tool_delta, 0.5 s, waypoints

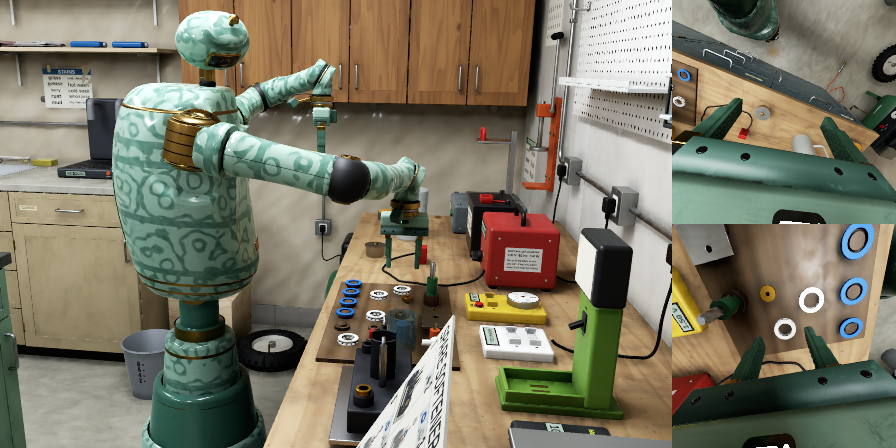R 165 452 1437, 0 100 0, -99 0 10, 56. L -41 232 1830, 0 100 0, -4 0 100, 110. Base. Camera 542, 0 24 97, 100 -1 0

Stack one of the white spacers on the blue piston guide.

R483498540500500500500 L500500500 B500500500
